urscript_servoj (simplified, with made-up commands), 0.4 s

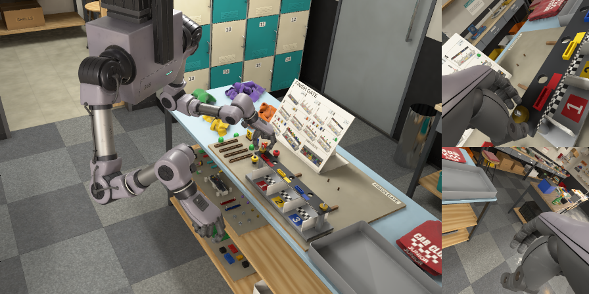R joints 9 18 125 16 -96 10, 480 -331 324, 0 0 -100, 100 0 0, 43, tips 15 18 124, 23 76 125, 5 76 125, -11 40 65, -27 38 59. L joints -22 9 123 -13 -70 38, 348 350 170, 0 -2 -100, -86 -51 1, 32, tips 15 -23 124, 23 -70 125, 5 -70 125, -11 -40 66, -27 -37 59. Torso joints 783. Base. Camera 907 -1070 1203, -39 73 -57, 87 50 4
right: servoj([0.1641, 0.3166, 2.1747, 0.2787, -1.6700, 0.1785])
right: rq_move(142)
right: set_thumb([0.015, 0.018, 0.124])
right: set_index([0.023, 0.076, 0.125])
right: set_middle([0.005, 0.076, 0.125])
right: set_ring([-0.011, 0.040, 0.065])
right: set_little([-0.027, 0.038, 0.059])
left: servoj([-0.3841, 0.1557, 2.1383, -0.2184, -1.2191, 0.6552])
left: rq_move(170)
left: set_thumb([0.015, -0.023, 0.124])
left: set_index([0.023, -0.070, 0.125])
left: set_middle([0.005, -0.070, 0.125])
left: set_ring([-0.011, -0.040, 0.066])
left: set_little([-0.027, -0.037, 0.059])
set_torso([0.783])
set_base([0.000, 0.000, 0.0000])

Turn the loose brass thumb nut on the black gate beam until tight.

right: servoj([0.1646, 0.3155, 2.1742, 0.2787, -1.6710, 0.1782])
right: rq_move(143)
right: set_ring([-0.012, 0.040, 0.065])
left: servoj([-0.1491, -0.0860, 1.9041, -0.7236, -1.6168, 1.3275])
left: set_index([0.022, -0.070, 0.125])
left: set_little([-0.027, -0.038, 0.058])
